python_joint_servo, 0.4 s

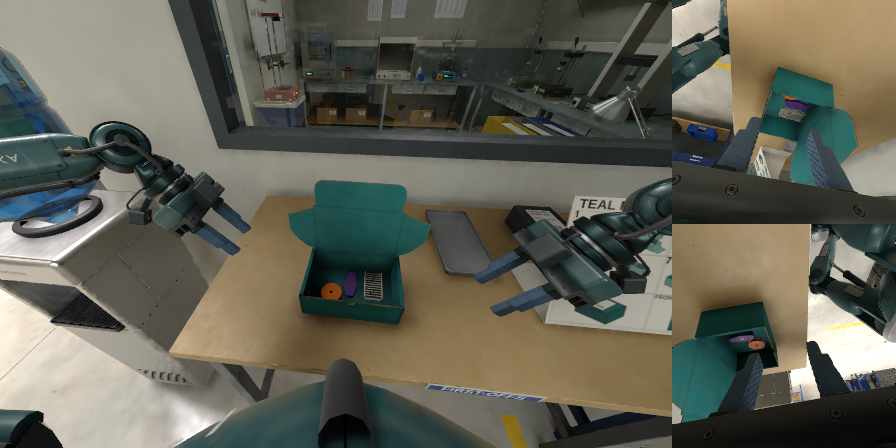R joints 108 88 -105 127 -59 70 -55, 327 -243 211, 0 58 -82, -100 1 0, 48. L joints 120 64 -120 109 -50 63 -58, 422 200 230, 0 -57 -82, 100 0 0, 50. Torso joints 448. Base. Head 2 40. Camera 114 3 526, 77 2 -64, 3 -100 0
right.servo_j([1.891, 1.531, -1.834, 2.218, -1.033, 1.225, -0.953])
right.gripper.move(0.048)
left.servo_j([2.095, 1.122, -2.091, 1.909, -0.867, 1.092, -1.006])
left.gripper.move(0.050)
torso.move(0.448)
base.move(0.000, 0.000, 0.000)
head.move(0.028, 0.697)

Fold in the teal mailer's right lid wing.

right.servo_j([1.891, 1.531, -1.834, 2.217, -1.032, 1.226, -0.954])
left.servo_j([2.096, 1.123, -2.091, 1.911, -0.868, 1.090, -1.004])
base.move(0.005, 0.007, -0.086)
head.move(0.029, 0.696)
